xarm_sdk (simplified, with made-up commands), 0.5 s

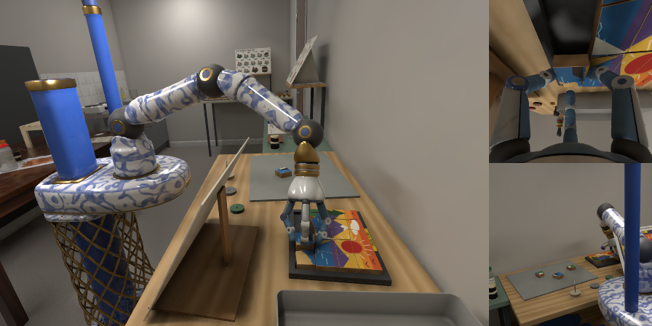R 609 -297 53, -7 -42 -91, 79 -57 20, 43, tips 0 -31 147, 30 17 147, -21 12 144. Base. Camera 531 -817 448, -10 93 -35, 99 8 -6
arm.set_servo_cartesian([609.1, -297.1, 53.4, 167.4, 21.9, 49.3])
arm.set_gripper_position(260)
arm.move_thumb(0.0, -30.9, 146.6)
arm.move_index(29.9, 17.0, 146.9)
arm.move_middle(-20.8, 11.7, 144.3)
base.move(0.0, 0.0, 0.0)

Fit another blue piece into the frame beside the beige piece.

arm.set_servo_cartesian([603.4, -295.7, 45.6, 150.6, 24.0, 42.6])
arm.set_gripper_position(175)
arm.move_thumb(0.0, -28.1, 146.1)
arm.move_index(26.5, 13.4, 145.7)
arm.move_middle(-21.8, 12.7, 144.3)
